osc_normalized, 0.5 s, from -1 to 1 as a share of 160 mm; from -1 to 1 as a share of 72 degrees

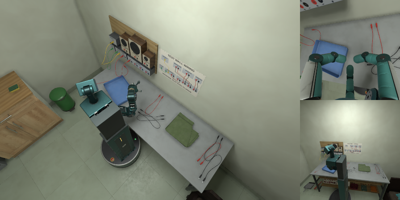R 52 -404 318, 28 -49 -83, -81 34 -48, 21, tips 0 -19 137, 16 9 136, -16 9 136. Base. Camera -706 107 1620, 38 -35 -86, -68 -73 0

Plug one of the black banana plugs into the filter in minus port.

[0.000, 0.003, 0.001, 0.000, -0.003, 0.000, 0.71, 0.000, 0.000, 0.000, 0.000, 0.000, 0.000, 0.000, 0.000, 0.000, -0.208, 0.002, -0.036]
